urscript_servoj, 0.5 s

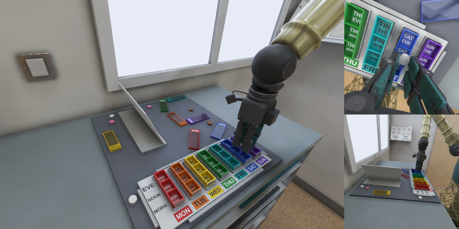R joints 151 32 21 137 -64 -42 73, 508 -206 74, 0 0 -100, -20 -98 0, 19. Torso joints 625. Base. Camera 447 229 398, 52 -67 -53, -77 -64 4
servoj([2.6370, 0.5577, 0.3644, 2.3859, -1.1117, -0.7409, 1.2704])
rq_move(212)
set_torso([0.625])
set_base([0.000, 0.000, 0.0000])

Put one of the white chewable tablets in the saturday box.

servoj([2.6186, 0.5172, 0.3615, 2.3784, -1.1049, -0.7044, 1.3836])
rq_move(221)
set_torso([0.623])
set_base([0.000, 0.000, 0.0002])
